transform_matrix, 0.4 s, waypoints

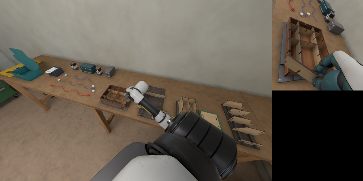R 440 -341 111, 2 -1 -100, 100 -6 2, 0, tips 15 40 124, 23 54 125, 7 54 125, -10 43 56, -22 42 51. Base. Head -42 46. Camera 51 -58 704, 52 -46 -72, -66 -75 0
matrix: 0.057 0.998 0.024 0.440 0.998 -0.057 -0.013 -0.341 -0.012 0.024 -1.000 0.111; gripper: 0.000; thumb: 0.015 0.040 0.124; index: 0.023 0.054 0.125; middle: 0.007 0.054 0.125; ring: -0.010 0.043 0.056; little: -0.022 0.042 0.051
base: 0.000 0.000 0.000
head: -0.725 0.808

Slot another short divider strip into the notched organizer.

matrix: -0.397 0.917 0.047 0.530 0.918 0.397 0.009 -0.323 -0.010 0.047 -0.999 0.111; thumb: 0.016 0.055 0.118; index: 0.022 0.047 0.123; middle: 0.005 0.047 0.121; ring: -0.010 0.042 0.056
head: -0.724 0.808
